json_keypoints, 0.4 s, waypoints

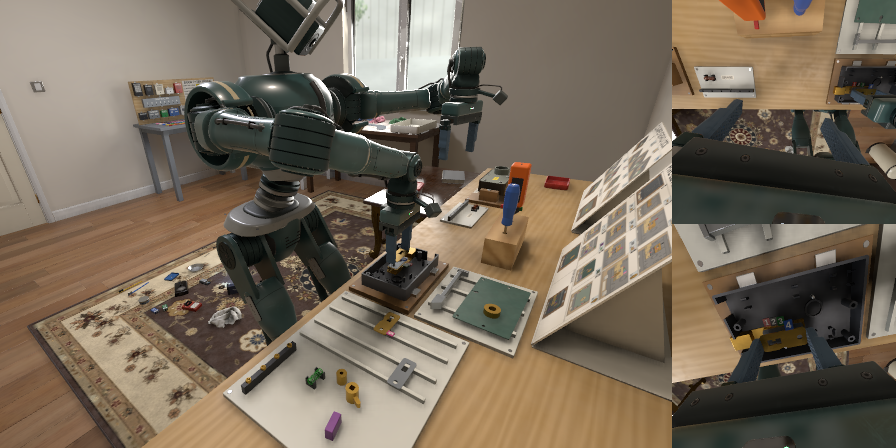R 371 -6 51, -1 0 -100, 0 -100 0, 60. L 401 237 246, -1 0 -100, -22 -98 0, 110. Base. Camera 699 -649 454, -57 71 -42, 79 61 -3
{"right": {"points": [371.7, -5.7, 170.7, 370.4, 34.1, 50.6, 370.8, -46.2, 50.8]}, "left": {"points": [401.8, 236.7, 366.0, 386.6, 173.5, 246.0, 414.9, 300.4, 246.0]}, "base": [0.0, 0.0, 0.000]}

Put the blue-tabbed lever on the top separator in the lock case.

{"right": {"points": [370.8, -5.5, 166.1, 369.6, 29.4, 46.0, 369.9, -40.9, 46.1]}, "left": {"points": [401.9, 236.7, 365.6, 386.6, 173.5, 245.5, 414.9, 300.4, 245.6]}, "base": [0.0, -0.1, 0.000]}
